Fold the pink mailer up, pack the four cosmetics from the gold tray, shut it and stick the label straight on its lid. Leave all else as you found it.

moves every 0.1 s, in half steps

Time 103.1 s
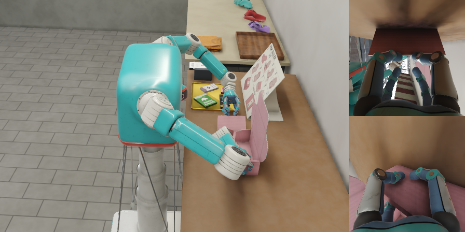C534 R588786568556582502439540569012t500486619i515500619m500511617r490500619e557717499 L581775663501538407571565527034t500522622i520500621m500475624r475500623e528717743

Li507500503
Lt500506503i508500503
Lt500511503i513500503m500497500r496500500
L497502488t500521502i524500502m500488500r488500500
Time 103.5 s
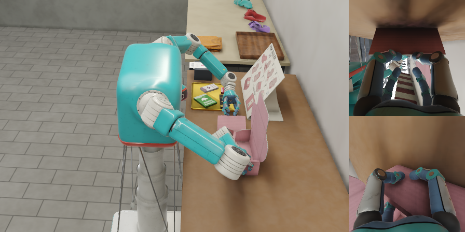C534 R588786568557582502439540569012t500486619i515500619m500511617r490500619e557717499 L581775663501538407571565527036t500523622i522500622m500474624r474500623e528717743

L497500484t500527501i529500501m500486500r486500500
L499500482t500522500i530500500
L497498482t500503499i527500500
L501496488500500500500t500494499i514500498
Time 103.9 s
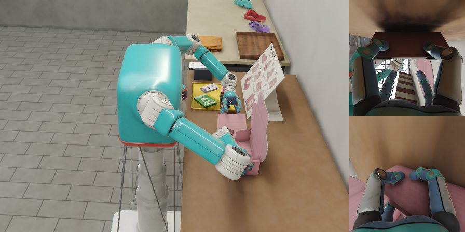C534 R588786568557582502439540569012t500486619i515500619m500511617r490500619e557717499 L581774659500537407571566526071t500546623i552500622m500461624r462500623e529718743

L501498488502500500500t500496500i501500500m500507499r507500499
L499500484506500500500t500483497i469500496m500528491r528500491
L499500484508500498500t500472491i449500485m500543478r543500478
L499488488510500499500t500469488i448500479m500541475r540500475
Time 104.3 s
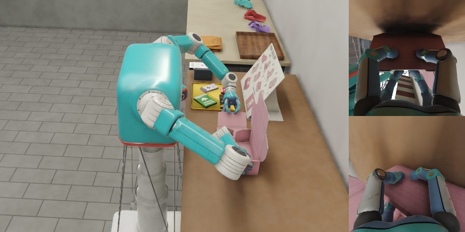C534 R588786569557582503439540569012t500486619i515500619m500511617r490500619e557717499 L581774656500542409571564529021t500525619i522500617m500490613r491500613e530716742

L499474488512500501500t500508502i508500503m500478506r478500506
L499456478512500501500i525500509m500466513r466500513
L500444466510500501500t500523508i530500509m500468512r468500512
L499444450510500501500t500509502i523500503m500483503
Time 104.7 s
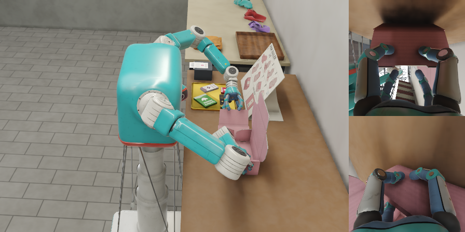C534 R588786569557582503439540569012t500486619i515500619m500511617r490500619e557717499 L581764651500549413571562535061t500539623i542500624m500464623r464500623e534707742

L497448438508500500500i514500500
L498456430504500500500i501500500
L498466426502500500500i492500499
L498476428t500499500i490500499
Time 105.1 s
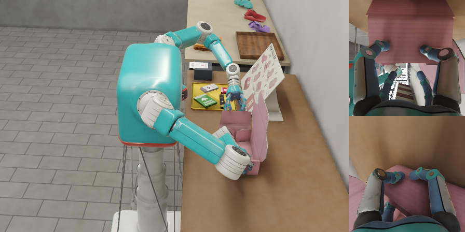C534 R588786569557582502439540569012t500486619i515500619m500511617r490500619e557717499 L581754635500552415570560537065t500540623i546500624m500461623r461500623e543699737

L499482442i491500499
L500476498506500500500i493500499
L499468556512500499500i494500499
L499478590520500499500
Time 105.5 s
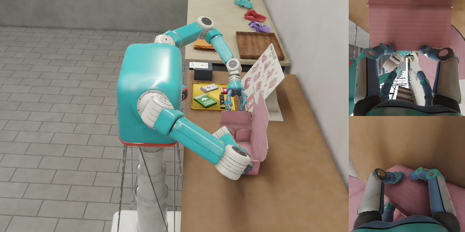C534 R588786569557582502439540569012t500486619i515500619m500511617r490500619e557717499 L581749639500558418571558541065t500539623i538500623m500461623r461500623e544691736

L499496592526500501500i496500500
L501504558518500501500i499500500
L499504520i501500501e494482502
Li503500501e502488496
